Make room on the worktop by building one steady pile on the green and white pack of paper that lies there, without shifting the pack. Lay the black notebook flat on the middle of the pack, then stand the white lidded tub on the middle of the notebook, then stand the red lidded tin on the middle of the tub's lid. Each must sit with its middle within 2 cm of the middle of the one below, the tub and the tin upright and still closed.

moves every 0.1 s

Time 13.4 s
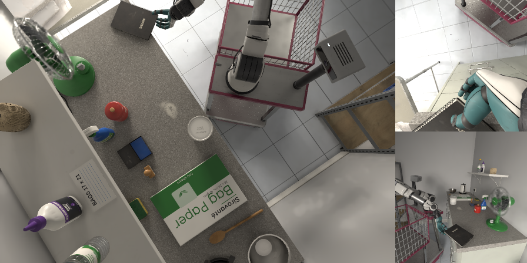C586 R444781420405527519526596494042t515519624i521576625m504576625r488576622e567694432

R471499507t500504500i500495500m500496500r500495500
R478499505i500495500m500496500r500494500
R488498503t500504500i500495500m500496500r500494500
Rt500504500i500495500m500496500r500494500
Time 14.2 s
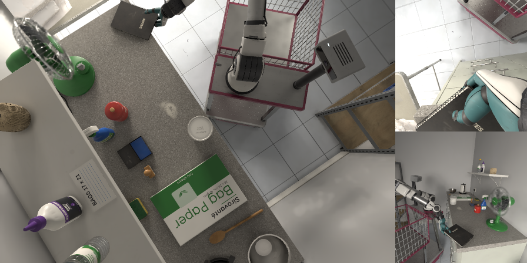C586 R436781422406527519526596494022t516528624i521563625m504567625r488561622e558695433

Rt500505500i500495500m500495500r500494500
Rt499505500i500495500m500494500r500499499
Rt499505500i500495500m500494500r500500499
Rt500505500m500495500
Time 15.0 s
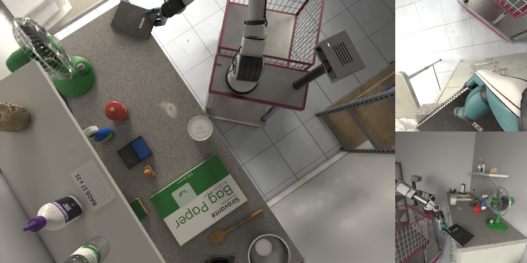C586 R436778422406527519526596494008t515535624i521558625m504558626r487560622e558694432

R500469498501500503500t504535483i498478490m501489494r501494498
R498462494501500505500e510484489
R496461487502500509500e511493494
R494464483503500513500t505536482i494483492m500491496
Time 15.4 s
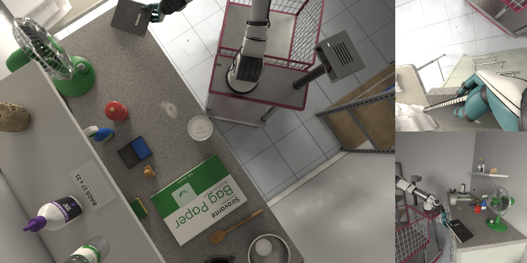C586 R434763418403517520516599497007t514533625i526553624m505557624r488559621e562688428

R495471484502500513500i494485493
R497481489501500509500
R499489495501500505500t506538481
hold
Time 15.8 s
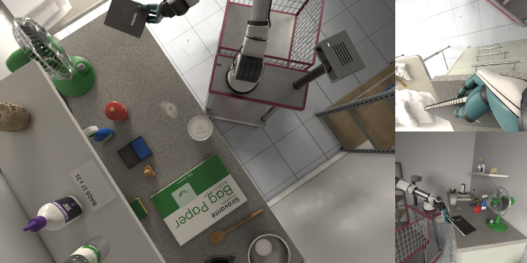C586 R433756413402506520506600499007t514533625i525553624m505557624r488559621e564690429

hold
hold
Rt507538481i495484493
hold
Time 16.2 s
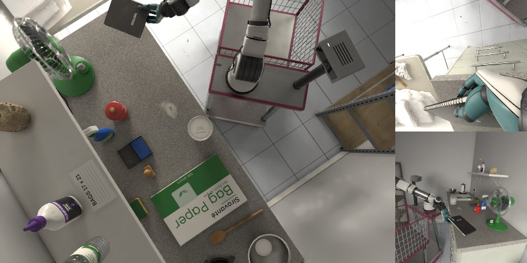C586 R433756413402506520506600499007t514533625i527552624m505557624r488559621e564690429

R502499501
Rt508538481i491484492
R501499500499500502500
R501498500i492483491
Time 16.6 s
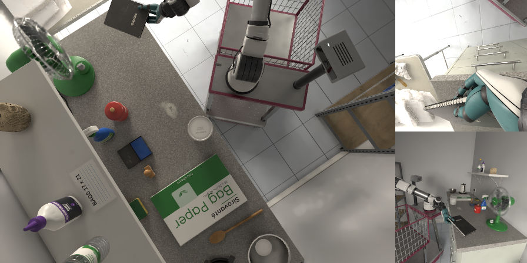C586 R433756413402506520505600498007t515533625i527553624m505557624r488559621e565691430

R501498501500500501500
R501497500t509539480i495482491m500492497
R502491492500499501500t510538480i499483492
R502483482500498501500
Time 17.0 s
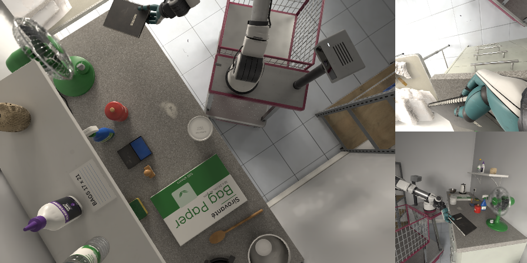C586 R433754411402506519505600499007t515534624i517556625m505557624r488557621e565690429

R502474471500497501500
R503468462499495500500e500472478
R503463456499494500500e502469474
R503462455500494501500t507536481e502472474
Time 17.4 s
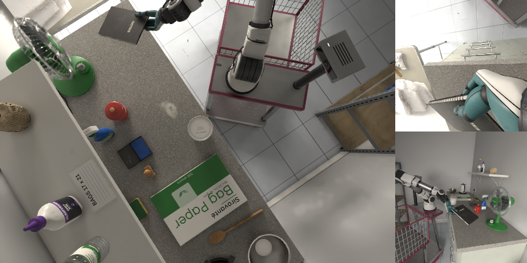C586 R434743396401506513506600499007t516535624i516557625m505557624r488556620e565678419

R504462454500494501500e502477476
R505463452500494501500e502481480
R506465449500494501500e500486484
R508470449499493500500t505536482i503479492r500499500e499490488
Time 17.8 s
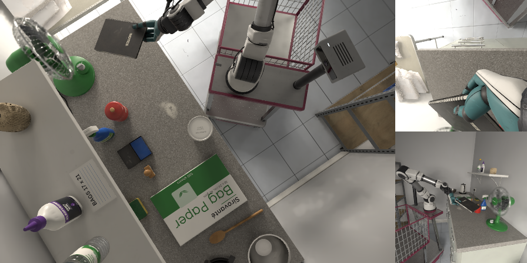C586 R436726371400507504507600501007t516535624i517557625m505557624r488556620e566669410

R511474448499492500500e498492491
R513478447500492501500e495493492
R515483446500492501500e493493491
R517487445500492501500e491492489
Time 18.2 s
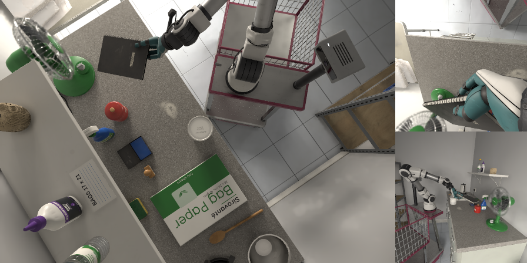C586 R442719347401508493508600502007t517534625i525556626m505558625r488558622e565665405

R519492445499492501500t504537481i495481491r500495498
R520495444499492500500
R520497446500492500500
R521498445500491500500
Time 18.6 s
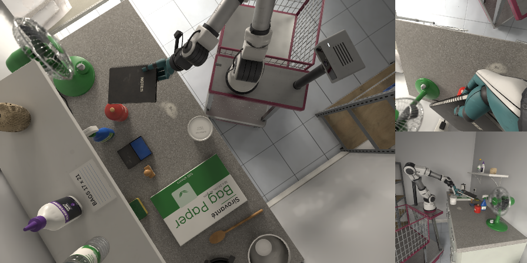C586 R451718322402509481508600503007t515535624i516557625m505557625r488556620e560660398

R522498444499491500500
R521497445499492500500e485488478
R521497445499492501500
R520497446499491501500
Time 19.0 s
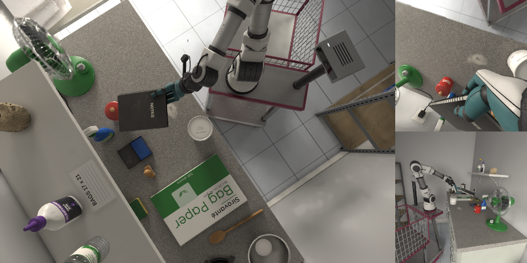C586 R460718298405509470508600504007t515535624i516557625m505557625r488556621e555654387

R521498446500491500500
R521498445500491500500t506536481r500499500
R521497444499492500500
R521497446499492500500
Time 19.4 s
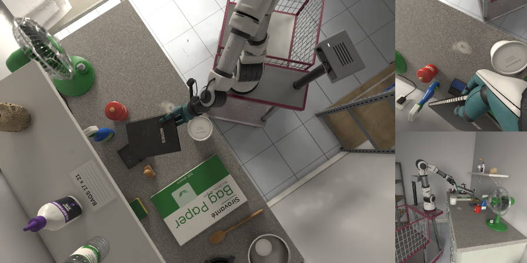C586 R469718273410510458509599505007t515535624i516557625m505557625r488557621e551648372

R522499445499491500500t505536481i503479490r500498499
R522501446499491500500
R523505448500492500500
R525509448500492500500i498481491
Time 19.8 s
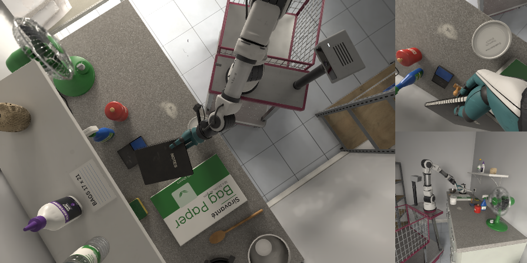C586 R477719252415511449509599507007t515535624i523556625m505558625r487559622e552644353

R526515450499492500500
R528520454499492500500
R529526457499492500500
R529528461499492500500
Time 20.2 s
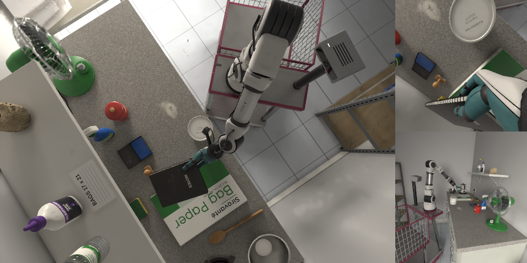C586 R491731228422511439508599508007t515535624i522556625m505558625r487559621e555644333

R530532463499493500500
R530534465499493500500
R529535467500493500500e518511453
R527534470500494499500e519513456
